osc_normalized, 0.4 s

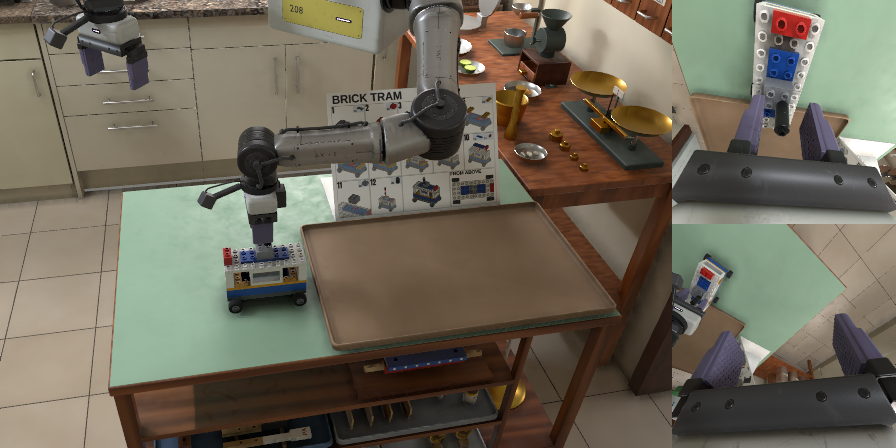R 593 -140 437, 0 0 -100, 0 -100 0, 94. L 555 134 166, 0 0 -100, -76 -65 0, 39. Base. Camera 1385 711 958, -71 -36 -61, -47 88 4

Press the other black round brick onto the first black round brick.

[0.000, 0.000, 0.000, 0.000, 0.000, 0.000, -1.00, -0.001, 0.001, 0.025, 0.000, 0.000, 0.000, -0.07, 0.000, 0.000, 0.000]
